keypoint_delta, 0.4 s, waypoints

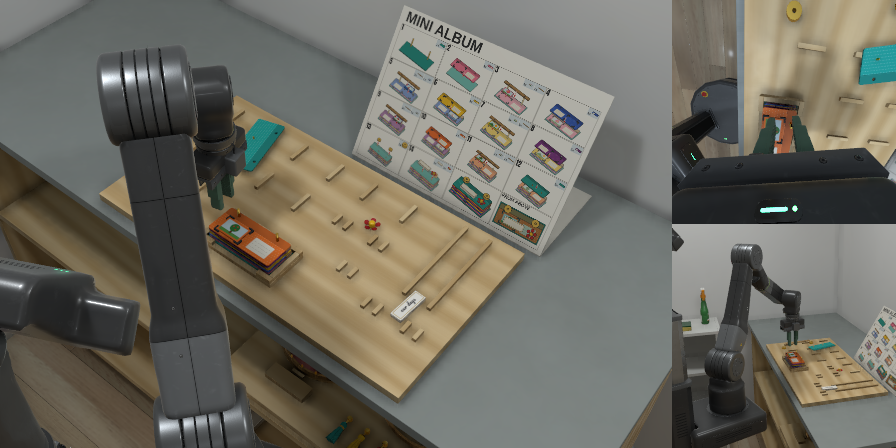R -197 1039 1021, -1 100 0, 44 0 90, 23. Camera 1145, 0 74 68, 100 0 0

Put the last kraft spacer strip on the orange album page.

R449515603530500496474500503
